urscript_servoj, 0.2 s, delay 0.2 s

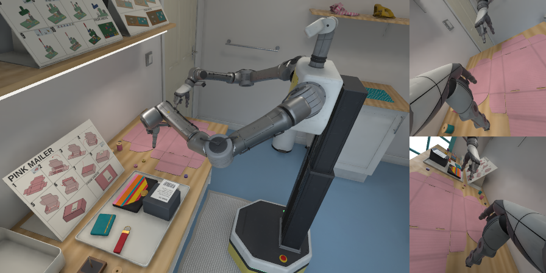R joints 50 38 -40 85 76 -60 -23, 740 -136 134, 6 11 -99, 47 87 13, 67, tips 9 -6 134, 16 108 136, 7 47 81, -11 44 72. L joints 48 46 -37 82 86 -61 -34, 740 239 133, 6 -10 -99, -47 87 -12, 66, tips 9 6 134, 16 -106 136, 7 -47 81, -11 -44 71. Torso joints 818. Base. Camera 248 1191 851, 20 -81 -55, -96 -28 7
servoj([0.8738, 0.6711, -0.7048, 1.4838, 1.3315, -1.0399, -0.3942]) # right
rq_move(90) # right
set_thumb([0.009, -0.006, 0.134]) # right
set_index([0.016, 0.108, 0.136]) # right
set_middle([0.007, 0.047, 0.081]) # right
set_ring([-0.011, 0.044, 0.072]) # right
servoj([0.8349, 0.8076, -0.6424, 1.4255, 1.5026, -1.0713, -0.5976]) # left
rq_move(93) # left
set_thumb([0.009, 0.006, 0.134]) # left
set_index([0.016, -0.106, 0.136]) # left
set_middle([0.007, -0.047, 0.081]) # left
set_ring([-0.011, -0.044, 0.071]) # left
set_torso([0.818])
set_base([0.000, 0.000, 0.0000])

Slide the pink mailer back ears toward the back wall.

servoj([0.9075, 0.5924, -0.7076, 1.2452, 1.5661, -1.1483, -0.8852]) # right
rq_move(148) # right
set_thumb([0.012, 0.011, 0.130]) # right
set_index([0.016, 0.091, 0.132]) # right
set_middle([0.006, 0.047, 0.081]) # right
set_ring([-0.011, 0.044, 0.071]) # right
servoj([0.8842, 0.7036, -0.6438, 1.1538, 1.6786, -1.2440, -1.0723]) # left
rq_move(149) # left
set_thumb([0.012, -0.010, 0.130]) # left
set_index([0.016, -0.088, 0.129]) # left
set_middle([0.006, -0.047, 0.080]) # left
set_base([0.000, 0.000, 0.0001])
